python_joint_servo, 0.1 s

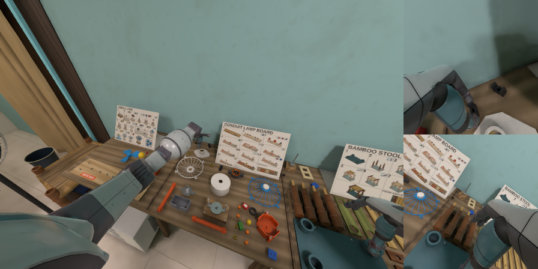R joints 76 93 -86 131 47 -49 55, 489 -429 1020, 0 -1 -100, 100 0 0, 119, tips 21 -14 152, 30 130 154, 6 130 154. L joints 56 25 -37 57 24 -56 30, 909 325 830, 0 1 -100, -98 -21 -1, 14, tips 21 -33 153, 23 -81 155, 9 -54 93. Torso joints 555. Base. Camera 128 29 1550, 76 27 -60, 34 -94 0
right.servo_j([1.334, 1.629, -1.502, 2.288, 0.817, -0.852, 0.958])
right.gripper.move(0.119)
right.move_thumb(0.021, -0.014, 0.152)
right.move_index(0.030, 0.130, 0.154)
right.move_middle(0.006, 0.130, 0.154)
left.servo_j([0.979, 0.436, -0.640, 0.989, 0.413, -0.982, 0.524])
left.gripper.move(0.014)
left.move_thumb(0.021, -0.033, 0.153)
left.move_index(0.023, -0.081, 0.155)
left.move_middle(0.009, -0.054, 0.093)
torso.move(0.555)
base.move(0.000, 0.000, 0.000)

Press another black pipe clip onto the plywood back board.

right.move_middle(0.006, 0.130, 0.155)
left.gripper.move(0.000)
left.move_thumb(0.022, -0.048, 0.149)
left.move_index(0.025, -0.067, 0.151)
left.move_middle(0.009, -0.053, 0.089)
